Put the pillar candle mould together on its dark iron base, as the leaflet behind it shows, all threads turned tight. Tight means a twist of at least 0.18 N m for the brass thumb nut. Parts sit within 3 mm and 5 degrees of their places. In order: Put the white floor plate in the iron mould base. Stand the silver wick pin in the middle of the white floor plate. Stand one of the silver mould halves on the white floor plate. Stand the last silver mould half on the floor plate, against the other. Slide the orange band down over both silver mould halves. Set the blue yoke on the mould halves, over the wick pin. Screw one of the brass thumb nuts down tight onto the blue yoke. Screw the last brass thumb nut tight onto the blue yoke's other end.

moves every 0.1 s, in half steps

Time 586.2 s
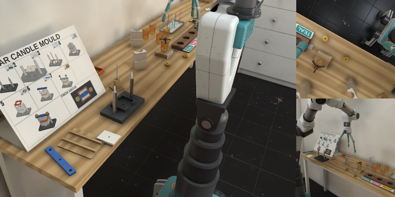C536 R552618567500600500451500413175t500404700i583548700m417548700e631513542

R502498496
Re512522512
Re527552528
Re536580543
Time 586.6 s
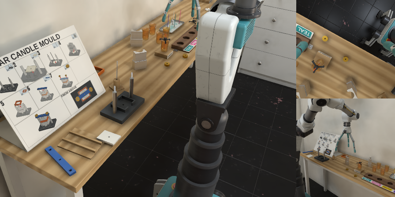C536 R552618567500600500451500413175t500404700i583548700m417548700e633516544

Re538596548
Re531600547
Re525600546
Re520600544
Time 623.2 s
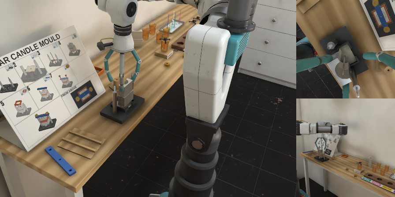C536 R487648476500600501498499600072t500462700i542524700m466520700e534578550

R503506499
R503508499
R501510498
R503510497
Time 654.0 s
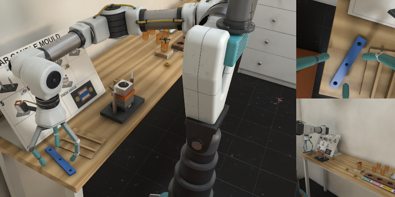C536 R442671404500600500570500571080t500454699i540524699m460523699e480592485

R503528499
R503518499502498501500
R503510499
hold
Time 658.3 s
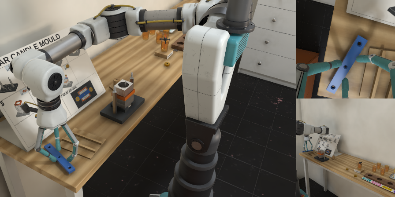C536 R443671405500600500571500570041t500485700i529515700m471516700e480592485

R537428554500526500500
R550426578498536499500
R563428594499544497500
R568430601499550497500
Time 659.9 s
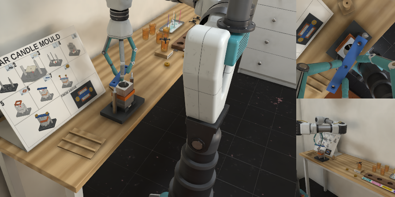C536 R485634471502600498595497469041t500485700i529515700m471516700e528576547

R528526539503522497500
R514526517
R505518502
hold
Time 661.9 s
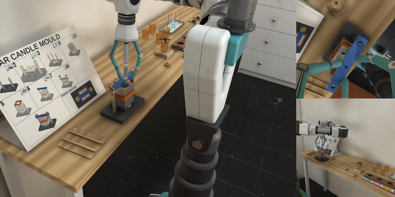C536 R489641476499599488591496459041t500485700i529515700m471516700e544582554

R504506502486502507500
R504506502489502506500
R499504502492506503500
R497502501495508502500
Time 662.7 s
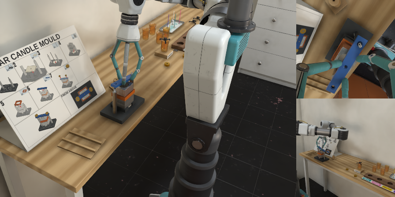C536 R488643477494598481588496452041t500485700i529515700m471515700e552584556

R497498497503504499500e496492498
R498500495506502496500
R499502493509500495500
R499504493511500494500
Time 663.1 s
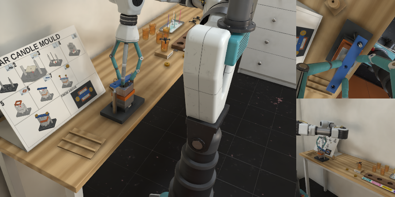C536 R488643477495599484587496451041t500485700i529515700m471515700e549583555

R499504493511500494500
R497506492514500493500
R497506492515500491500
R497506492515500491500
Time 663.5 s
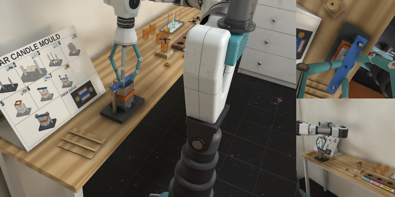C536 R488644477498599490587496450041t500485700i529515700m471516700e542582553

R499506493512500492500
R498506495511500496500
R500506496506500496500
R500504496505500498500
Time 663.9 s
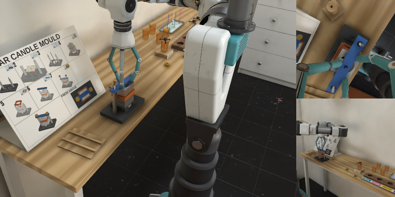C536 R488646477503600497587496450041t500485700i529515700m471516700e536582551

hold
hold
hold
hold
hold
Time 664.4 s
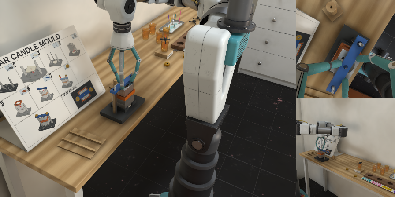C536 R488646477503600498587496450041t500485700i529515700m471516700e535582550

hold
R500498496
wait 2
Rt500495499i510506500m490506500
Rt500496498i511506501m489506501
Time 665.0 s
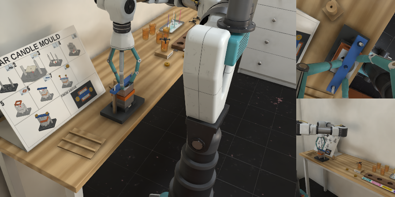C536 R488647476503600498587496450044t500484700i531516700m469516700e535582550

Rt500496498i512507501m488507501
Rt500492500i506504500m494504500
Rt500491501i500501499m500501499
Rt500494501
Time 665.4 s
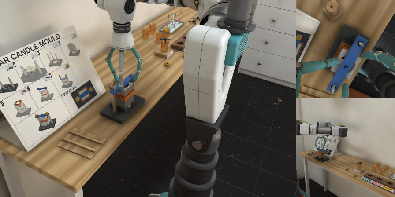C536 R488646476503600498587496450068t500474699i542523701m458523701e534582550

Ri497500499m503499499
Rt500501500
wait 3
R503488499
R505478504
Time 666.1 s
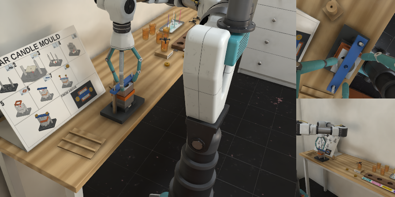C536 R488646476503600498587496450065t500473699i539523700m461522700e535582550

R515470524500498500500
R529470548500494500500
R545482580500490500500
R559496602499488502500
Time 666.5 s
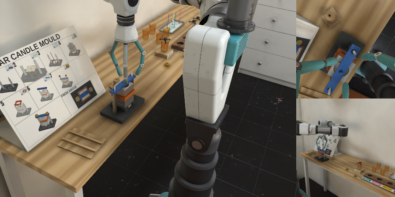C536 R491642483503600498588496453065t500473699i539523700m461522700e544580554

R567510614499486502500
R569520619501486503500e671494520
R567528618502486501500e663492508
R566534616502486501500
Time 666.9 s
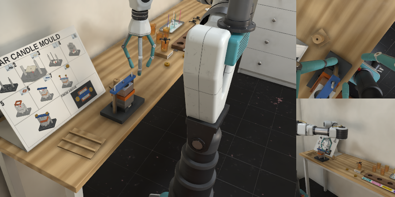C536 R501644501502600498591497459065t500473699i539523700m461522700e571579558

R564538615502488501500
R564540615502488501500
R566542616502486501500
R565542617502486501500
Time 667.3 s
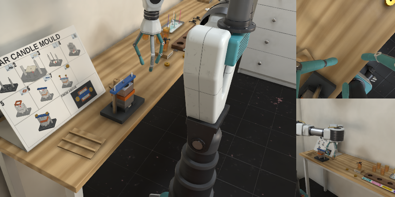C536 R514652524502600498594498467065t500473699i539523700m461522700e595578556

R566540616502486501500
R566540616504486502500
R566540616504486502500
R566540616504486502500
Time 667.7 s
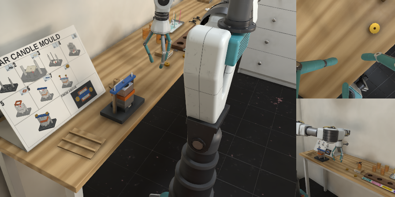C536 R523659541501600499596499474065t500473699i539523700m461522700e612576550

R563538612502488501500
R560536606501488503500
R547528585502490501500
R534520560502492501500
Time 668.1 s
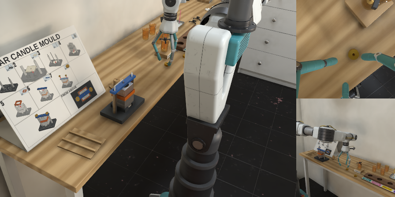C536 R535666562500600499598500482065t500473699i539523700m461522700e620573546

R519510531
hold
hold
hold
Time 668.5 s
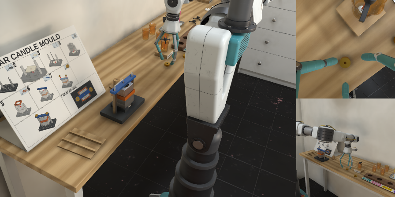C536 R537668567500600499599500484065t500473699i539523700m461522700e621573545

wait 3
R499496497
hold
hold
R500504496i495497500m505497500
R498514495i490494500m510495500
R498528495i490494500m511494500
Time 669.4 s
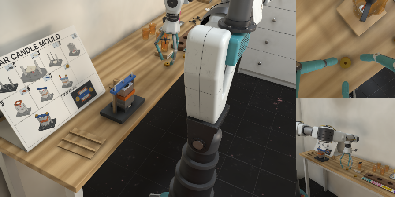C536 R537669567500600500599500484057t500473699i534520700m466520700e621573545

R500536496i489494500m511494500
R500532496t500505499i495497499m505497499
R502520496t500516495i482489494m517490494
R502508496t500500501i498499500m502499500
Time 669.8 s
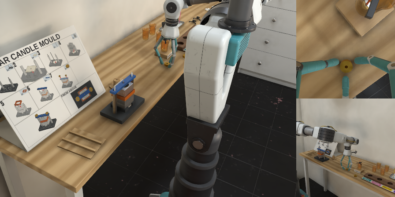C536 R537674566500600499599500484040t500477699i524514699m476514699e619574546

R501502498t500493502
Rt500489503i506503503
Rt500497501
Rt500499500
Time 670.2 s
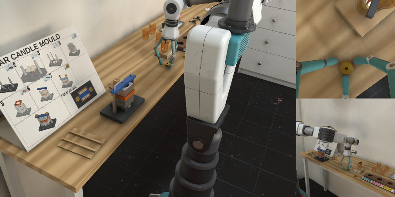C536 R537675566500600500599500484040t500473700i523513700m477513699e619574546

Rt500501500
Rt500507499i494497499m505497500
Rt500512500i489494500m510494500
Rt500507500i494497500m506497500
Rt500505498i494496498m506497498
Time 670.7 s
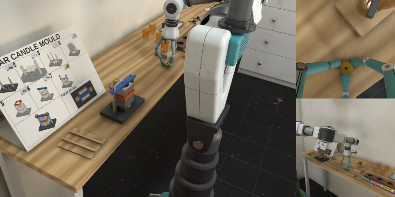C536 R537675566500600500599500484024t500482700i516509700m483509700e619574546

Rt500507497i490494496m510495496
hold
R500492496t500506498
R501482494502498501500
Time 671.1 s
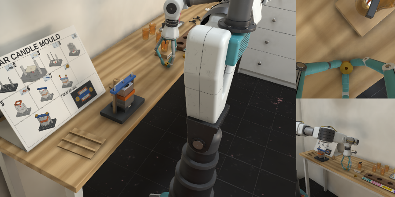C536 R537675566500600500599500484022t500484698i516509699m484509699e619574546

R494466484502484501500
R485452469500462500500i490495496
R473444448500430500500
R461446427500402500500
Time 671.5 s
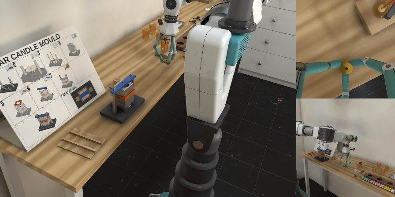C536 R534667561500600500600500509022t500484698i516509699m484509699e620573546

R453450410500380500500
R450452403500370500500
R449452400498366499500
R449452400498366499500
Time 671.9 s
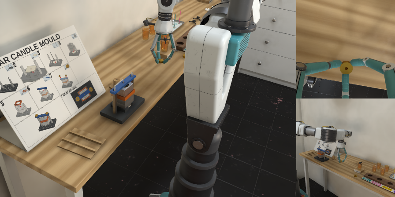C536 R525660545500600500566500575022t500484698i516509699m484509699e615575549

R449454400498366499500e445512525
R449454400500366500500e436510526
R449452400500364500500e431506526
R449454400500364500500e420504525
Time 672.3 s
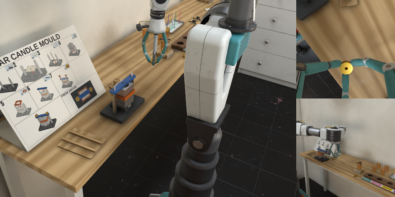C536 R517652529500600500493500600022t500484698i516509699m484509699e603577553

R448454402498364499500
R449454400498366499500
R449452400498366499500
R449452400500366500500
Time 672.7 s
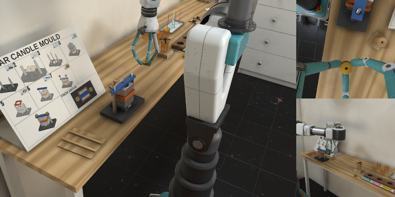C536 R508644512500600500424500565022t500484698i516509699m484509699e585578557

R449454400500366500500t500505499i490496497e383494506
R449454400500364500500e379490500
R451460405498372499500e384486494
R457470415498384499500
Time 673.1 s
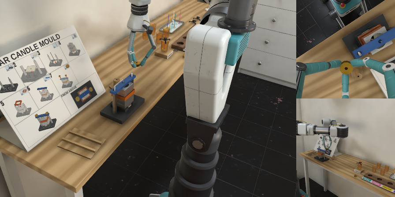C536 R500638498500600500400500501022t500484699i516509699m484509699e563577558

R467486432498410499500
R479500455499440502500
R489510475499468502500
R496510489
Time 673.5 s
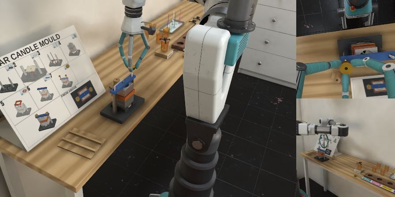C536 R495638489500600500409500459022t500484699i516509699m484509699e551577556

hold
hold
R502498496500500500500
R502498496
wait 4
R502498496
hold
hold
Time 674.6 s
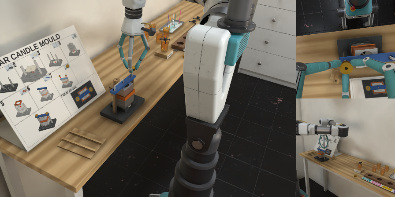C536 R495638489500600500409500458022t500484699i515509699m484509699e551578556

R501500498
R503502499m510497497
R503504499
R504504500
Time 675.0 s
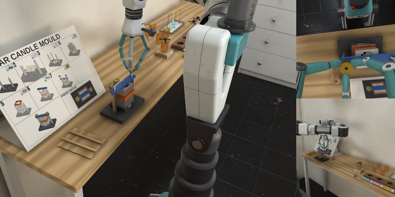C536 R495639489500600500409500458022t500484699i516509699m484509699e552578556

R503506499
R503508499
R502512496
R502516496
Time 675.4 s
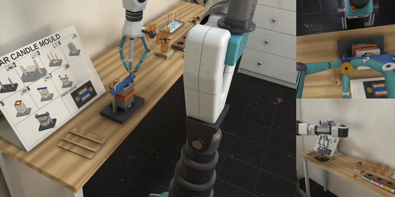C536 R496641489500600499409500458022t500484699i516509699m484509699e552579556

R502516496
R501514498
hold
hold
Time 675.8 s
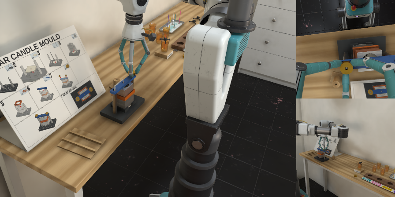C536 R496643489500600500409500458022t500484699i516509699m484509699e552580556

hold
R500500496500548500500i488494496m511494496
R500500496501598498500t500507498i487493495m513493495
R500498496501638498500e507500503
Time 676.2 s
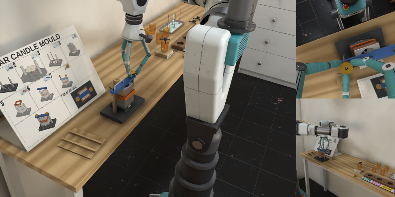C536 R496643489500600500402500479022t500484699i516508699m485509698e552580556

R501498498501648498500i486495496
R501498498500650500500m512494496
R501498498500652500500
R499498497500652500500e512496503
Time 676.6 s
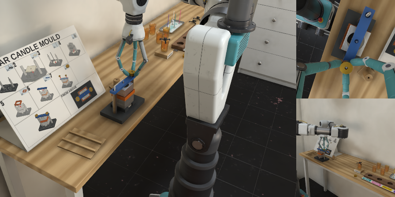C536 R496643489500600499428501570022t500484699i516508699m486509698e553580556

R499498497501652498500
R499498497501652498500i485495495m510493496
R501498498503652499500
R501498498503652499500
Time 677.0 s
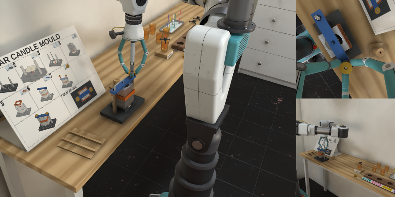C536 R495643489500600499509501600022t500483699i516508699m485508698e552580556

R501498498503652499500
R501498498500652500500e514498504
R501498498500652500500
R503498499500650500500t500509497i486496496m512495496
